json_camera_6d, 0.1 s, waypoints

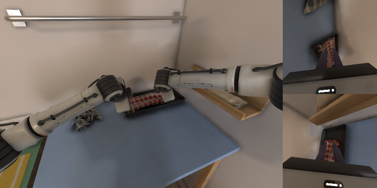R 129 -9 681, 19 16 97, 27 94 -21, 26. L -64 30 616, 11 18 98, -27 -94 21, 22. Base. Head 0 32. Camera 427, 0 -85 -53
{"right": {"position": [0.129, -0.009, 0.681], "rotation": [0.943, -0.302, -0.139, 0.270, 0.940, -0.210], "gripper": 0.026}, "left": {"position": [-0.064, 0.030, 0.616], "rotation": [-0.957, 0.284, 0.053, -0.268, -0.941, 0.206], "gripper": 0.022}, "base": [0.000, 0.000, 0.000], "head": [0.000, 0.559]}

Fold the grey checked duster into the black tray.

{"right": {"position": [0.130, -0.014, 0.662], "rotation": [0.943, -0.304, -0.136, 0.270, 0.937, -0.220], "gripper": 0.026}, "left": {"position": [-0.061, 0.025, 0.596], "rotation": [-0.955, 0.292, 0.055, -0.274, -0.937, 0.216], "gripper": 0.022}, "base": [0.000, 0.000, 0.000], "head": [0.000, 0.573]}
